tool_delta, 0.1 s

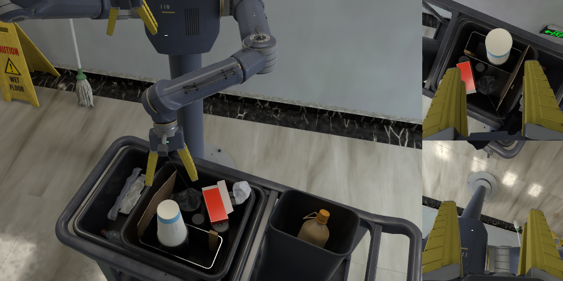R -253 740 1054, 0 100 0, -100 0 -4, 110. L -113 918 602, 7 87 -49, -99 1 -13, 100. Camera 2085, 0 78 63, 100 0 0

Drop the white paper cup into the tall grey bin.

R500500500500500500500 L514514519500505500497
